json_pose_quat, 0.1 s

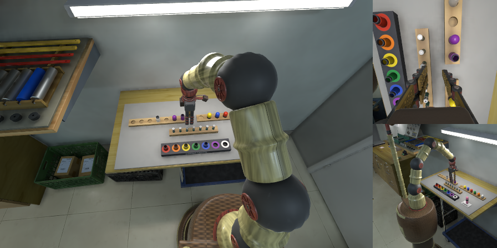R 585 196 106, -1 -1 -100, 99 12 -1, 38. Camera 49 196 860, 55 2 -83, 3 -100 0
{"arm": {"position": [0.585, 0.196, 0.106], "rotation": [0.001, -0.664, -0.747, 0.007], "gripper": 0.038}}

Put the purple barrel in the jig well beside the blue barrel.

{"arm": {"position": [0.623, 0.224, 0.097], "rotation": [-0.001, -0.664, -0.748, 0.001]}}
